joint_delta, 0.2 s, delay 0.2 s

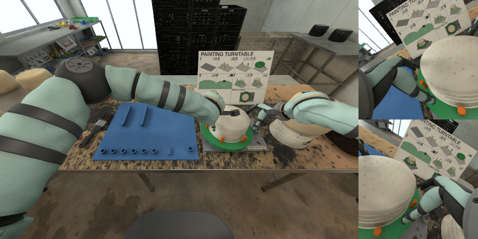R joints 44 91 -40 118 84 -54 74, 498 -313 972, 3 31 -95, 100 -9 0, 81, tips 12 -9 104, 20 88 105, 5 87 105. L joints 111 20 -94 92 80 -75 142, 496 -139 972, 3 -31 -95, -100 -9 0, 81, tips 13 8 103, 19 -87 105, 5 -88 105. Torso joints 238. Base. Head 0 40. Camera 146 -2 1362, 67 0 -74, 0 -100 0

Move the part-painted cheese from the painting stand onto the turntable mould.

R527522516504558484509500t500499500i500501500m500501500 L522536518521523513494499t500501500i500499499m500499500 T501 B500500500 E500500
